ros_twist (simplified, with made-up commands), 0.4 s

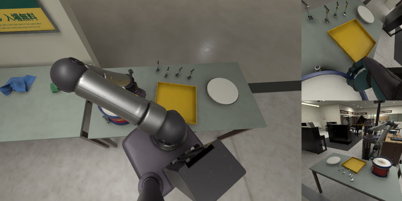R 414 -36 186, 17 30 -94, -47 -81 -34, 5, tips 15 35 124, 24 55 125, 6 55 124, -10 41 61, -21 40 55. Base. Head -33 63. Camera -5 121 1020, 37 -24 -89, -54 -84 0

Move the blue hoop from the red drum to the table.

twist: {linear: {x: 0.000, y: -0.002, z: 0.077}, angular: {x: 0.00, y: 0.00, z: 0.00}}
gripper: {position: 0.000}
thumb: {thumb_x: 0.000, thumb_y: 0.000, thumb_z: 0.000}
index: {index_x: 0.000, index_y: 0.000, index_z: 0.000}
middle: {middle_x: 0.000, middle_y: 0.000, middle_z: 0.000}
ring: {ring_x: 0.000, ring_y: 0.000, ring_z: -0.008}
little: {little_x: -0.001, little_y: 0.001, little_z: -0.006}
cmd_vel: {linear: {x: 0.000, y: 0.000}, angular: {z: 0.000}}
head: {pan: 0.00, tilt: 0.00}
